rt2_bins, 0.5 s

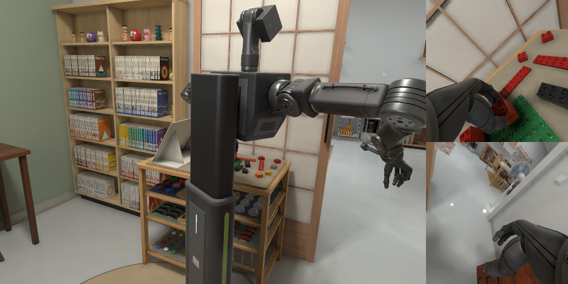R 404 -400 199, 0 0 -100, 99 -17 0, 41, tips 13 12 105, 20 66 106, 5 66 105, -8 34 55, -18 33 50. L 404 501 77, 1 0 -100, -87 -50 -1, 26, tips 12 -19 104, 19 -58 105, 5 -58 105, -9 -35 47, -18 -36 42. Base. Camera -644 -794 578, 55 80 -25, 83 -56 3

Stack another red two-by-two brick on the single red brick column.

0 128 128 128 128 128 128 124 128 128 128 128 128 128 128 128 128 128 128 128 128 128 128 128 128 126 128 128 128 220 128 128 128 128 128 128 128 128 128 128 128 128 128 128 128 128 128 128
